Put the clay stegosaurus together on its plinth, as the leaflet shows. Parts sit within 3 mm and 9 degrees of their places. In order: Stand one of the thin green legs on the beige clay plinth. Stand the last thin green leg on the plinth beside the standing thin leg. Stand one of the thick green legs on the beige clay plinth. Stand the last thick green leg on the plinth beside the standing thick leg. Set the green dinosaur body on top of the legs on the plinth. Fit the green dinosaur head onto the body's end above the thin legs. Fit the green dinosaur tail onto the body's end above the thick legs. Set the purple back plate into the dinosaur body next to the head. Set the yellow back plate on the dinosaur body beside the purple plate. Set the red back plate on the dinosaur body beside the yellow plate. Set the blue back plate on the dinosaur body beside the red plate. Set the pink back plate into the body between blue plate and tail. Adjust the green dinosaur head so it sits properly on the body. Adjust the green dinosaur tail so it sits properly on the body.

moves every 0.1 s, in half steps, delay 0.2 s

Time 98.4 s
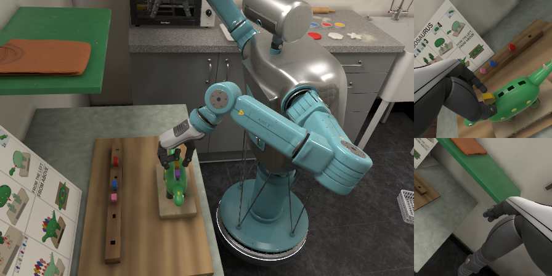C539 R480594517500600500403500475096t515488623i521606624m504606625e506583586 L494644395504600501597496523017t515476624i515431626m507456570e580613369

L482466507m499500502
L455472522500500502500m500500502
L427488537m500500502
L412504545498500502500e421464531
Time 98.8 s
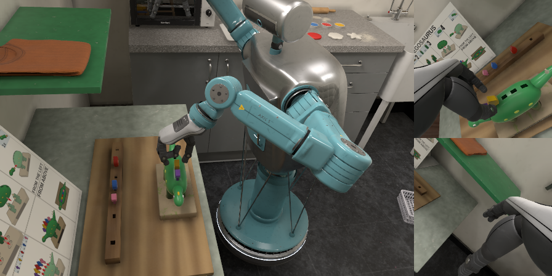C539 R480594517500600500403500475096t515488623i521606624m504606625e506583586 L493640396503600501597496523017t515476624i515430626m506457572e578611370

L404516550e417468537
L404520550498500504500
L404522550
L404524548498502504500
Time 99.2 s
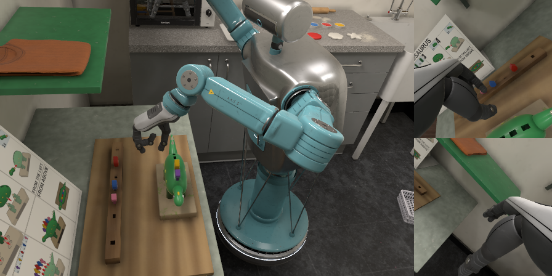C539 R480594517500600500403500475096t515488623i521606624m504606625e506583586 L475640405503600501597497523017t515476624i515430626m506457574e562603376

L414538543
L431556535498500504500
L457564522e463518521
L478556509
